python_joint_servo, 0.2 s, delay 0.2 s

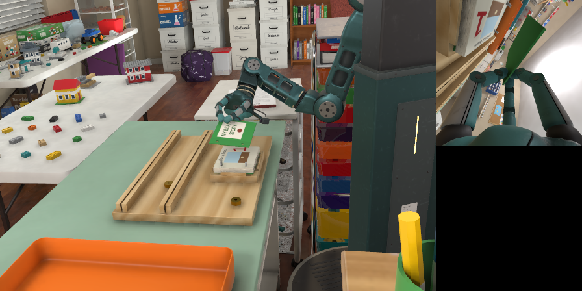R joints -57 11 111 48 -107 -68, 87 421 903, -80 59 -7, -10 -2 99, 0, tips 0 -11 152, 5 3 151, -6 4 152. Torso joints 576. Base. Camera -1093 686 1340, 90 -18 -39, -23 -97 -8
arm.servo_j([-0.992, 0.187, 1.940, 0.843, -1.865, -1.182])
arm.gripper.move(0.000)
arm.move_thumb(0.000, -0.011, 0.152)
arm.move_index(0.005, 0.003, 0.151)
arm.move_middle(-0.006, 0.004, 0.152)
torso.move(0.576)
base.move(0.000, 0.000, 0.000)

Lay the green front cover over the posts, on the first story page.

arm.servo_j([-1.019, 0.140, 1.860, 0.825, -1.805, -1.191])
arm.move_thumb(0.000, 0.002, 0.146)
arm.move_index(-0.009, -0.006, 0.142)
arm.move_middle(0.009, -0.006, 0.141)
